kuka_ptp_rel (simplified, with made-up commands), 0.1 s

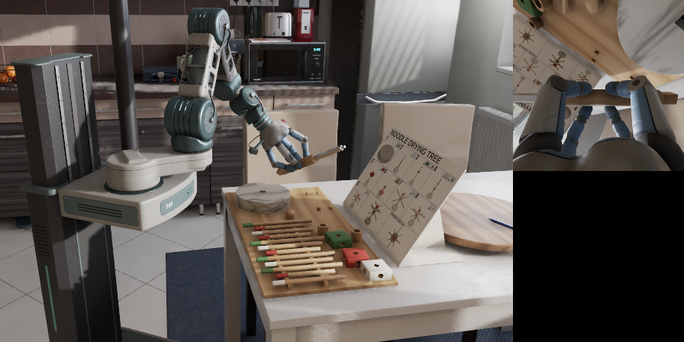R joints -46 -45 21 137 41 6 -27, 378 430 906, 65 19 -73, -29 96 -1, 39, tips 0 -29 156, 29 0 156, 0 29 156, -29 0 156. Torso joints 583. Base. Camera 816 -1087 1439, -34 88 -34, 93 36 1

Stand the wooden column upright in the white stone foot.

PTP_REL {A1 -0.56, A2 -7.11, A3 3.77, A4 2.37, A5 6.14, A6 1.13, A7 4.70}
GRIP(24.8)
